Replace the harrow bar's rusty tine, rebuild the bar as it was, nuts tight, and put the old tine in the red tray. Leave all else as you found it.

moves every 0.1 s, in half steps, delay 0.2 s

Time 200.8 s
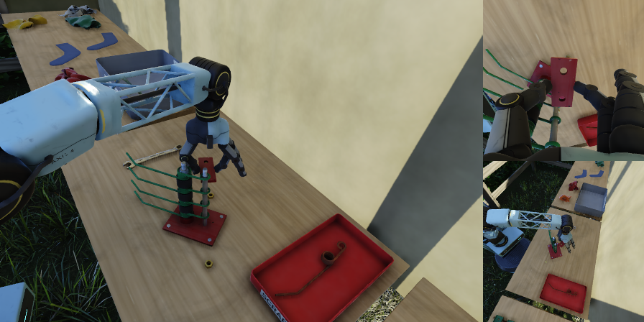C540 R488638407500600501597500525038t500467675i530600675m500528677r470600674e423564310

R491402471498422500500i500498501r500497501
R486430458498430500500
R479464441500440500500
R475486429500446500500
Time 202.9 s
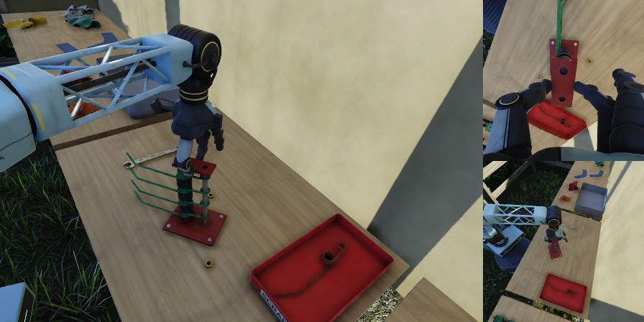C540 R481620386499600499532501595038t500467675i530597676m500528677r470595676e415557293

hold
hold
R500508500
R500516500
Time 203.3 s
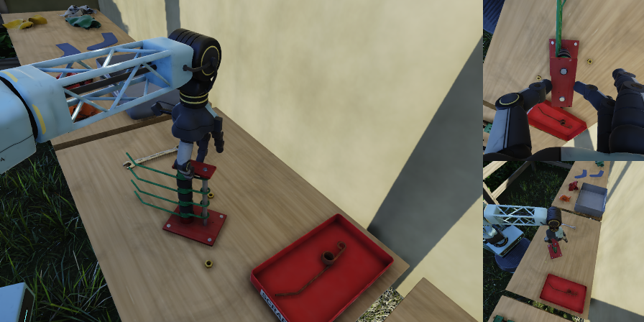C540 R481621386499600499532501595038t500467675i530597676m500528677r470595676e415557293

R500520498
R500514498
R500508500
hold
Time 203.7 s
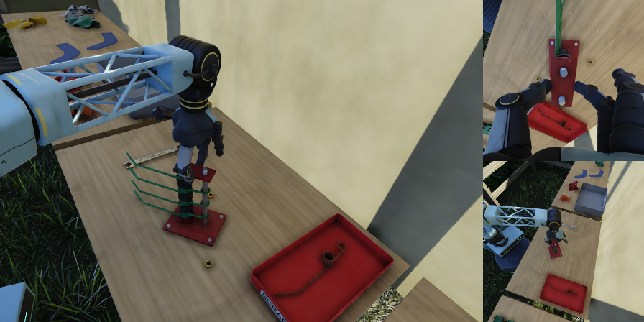C540 R481625386499600499532501595038t500467675i530597676m500528677r470595676e415557293

R500506500
hold
R500508500t500517495i500499500m500473490
R500506500t500506499m500491498
Rt500499500i500501500m500500501
Ri500501500m500501500
Rt500499500
Rm500500499
